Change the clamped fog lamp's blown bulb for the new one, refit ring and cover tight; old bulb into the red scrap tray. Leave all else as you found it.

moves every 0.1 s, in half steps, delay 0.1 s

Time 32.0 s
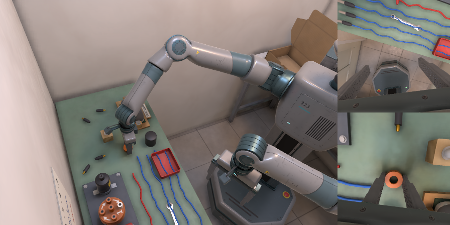C551 R479773413499600500466500594043e529657465 L573710339500600500424500565128e651653306

hold
R503498500500500500515
hold
hold
hold
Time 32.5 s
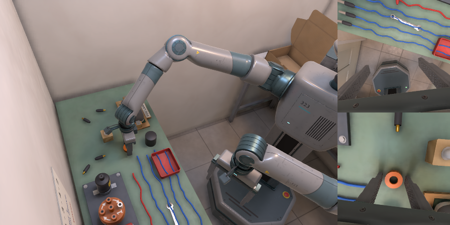C551 R479773413500600500466500594058e529658464 L573710339500600500424500565128e651653306

R504492502
R504482502
R504466505
R503444513
R502424527500502500500
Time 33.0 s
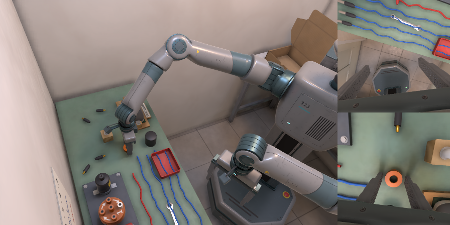C551 R479770414499600500466500594058e530655467 L573710339500600500424500565128e651653306

R502408548500504500500
R503400571500506500500e523460573
R505398591500510500500
R505400601500510500482
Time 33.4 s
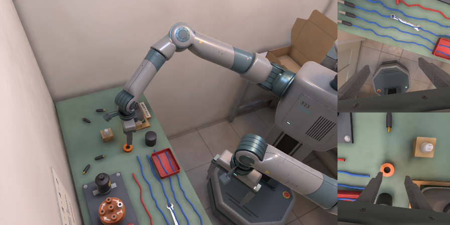C551 R479754423499600499468500595058e534648481 L573710339500600500424500565128e651654306

R506404608502510499500
R504412615502510499500
R504426621502512499500e537508595
R504446624502512499500e536520591
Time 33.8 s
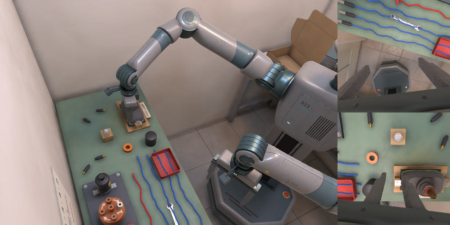C551 R479738442499600499474501597040e541647501 L573710339500600500424500565128e651654306

R505466622503510500500e534530582
R505482610503508500500
R505492583
R504496554
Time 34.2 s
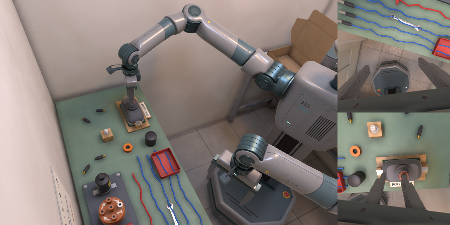C551 R479732462499600498480501598040e548653516 L573710339500600500424500565128e651654306

R504498529504502499500
hold
hold
R504498502500500500500
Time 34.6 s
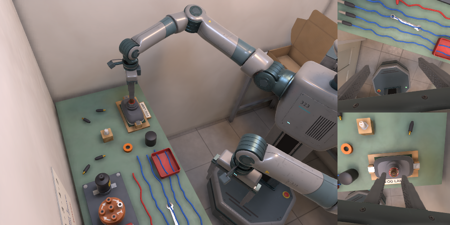C551 R479733467500600500481500598040e548654517 L573710339500600500424500565128e651654306

hold
hold
R504504502500500500496
R504514502
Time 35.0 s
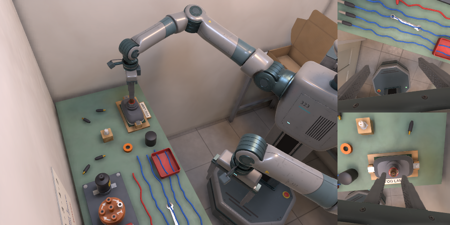C551 R479733467500600500481500598040e548654517 L573710339500600500424500565128e651654306

R506530500
R507540502
R507546502
R504542502
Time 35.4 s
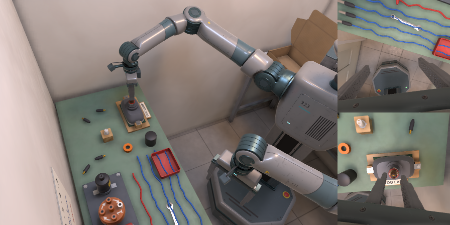C551 R480739467500600500481500598036e548658517 L573710339500600500424500565128e651654306

R504532502
R504518502
R504508502
hold
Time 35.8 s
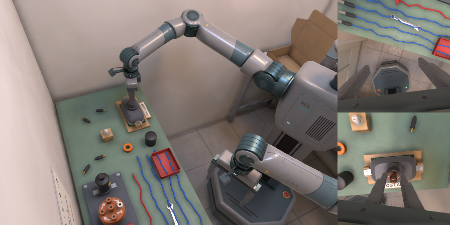C551 R480744467500600500481500598036e547660517 L573710339500600500424500565128e651654306

hold
hold
R506496500500500500464
hold
hold
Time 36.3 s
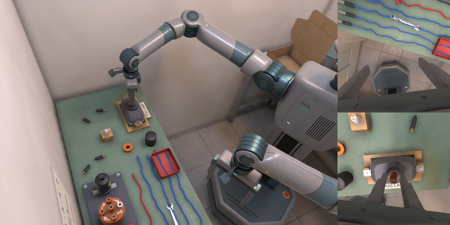C551 R479745467500600500481500598022e547661517 L573710339500600500424500565128e651654306

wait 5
R507496502
hold
hold
hold
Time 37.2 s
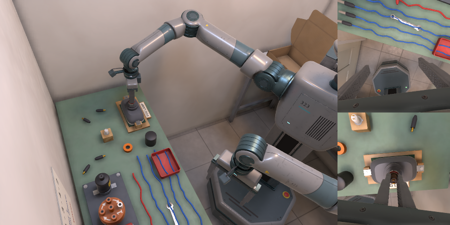C551 R480744467500600500481500598017e547660518 L573710339500600500424500565128e651654306

R507488502
R507478502e498488494
R507456502e505474496
R507440499500502500500
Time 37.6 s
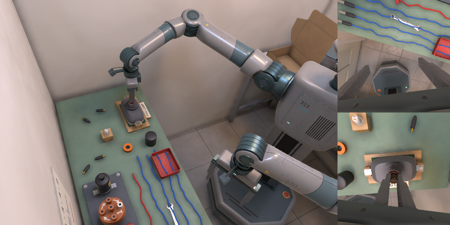C551 R480742467500600500481500598017e548658518 L573710339500600500424500565128e651653306

R512434487497508500500
R524438469492518497500
R543456439485534492500
R559474412478548487500e500494497
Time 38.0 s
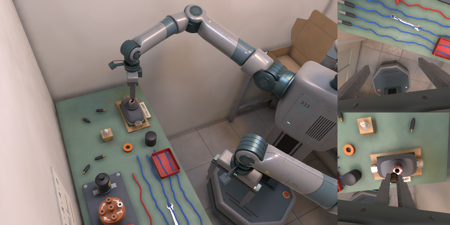C551 R483731462501600496491505599017e549654518 L573710339500600500424500565128e651654306

R574498386473562481500e496502495
R580514373469568476500e492516497
R585526366470572471500e489526496
R585530366470572468500e486530493
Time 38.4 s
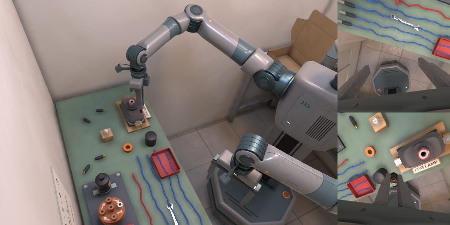C551 R496733440509597477531519593017e548654517 L573710339500600500424500565128e651653306

R585534366473572463500e484528487
R585534366472570458500e482524482
R584538367474568454500
R582540371475566453500
